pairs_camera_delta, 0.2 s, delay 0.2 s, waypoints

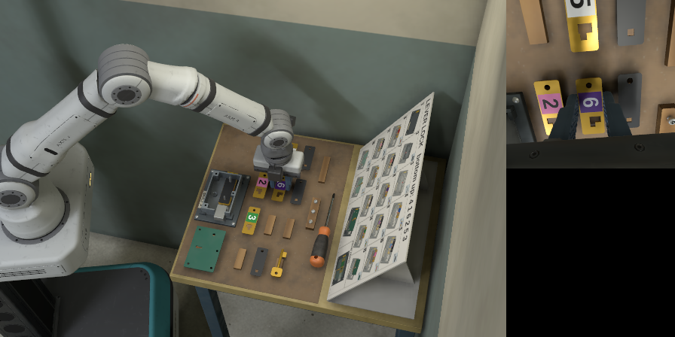R 68 37 1806, 8 55 83, 96 17 -20, 27. Base. Camera 1544, -8 -55 -83

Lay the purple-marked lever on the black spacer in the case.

position x=-30 y=-18 z=-29 rotation rx=-0.3 ry=-0.2 rz=+0.1 grip=-3 | base forward=+0 left=+0 turn_left=+0.0
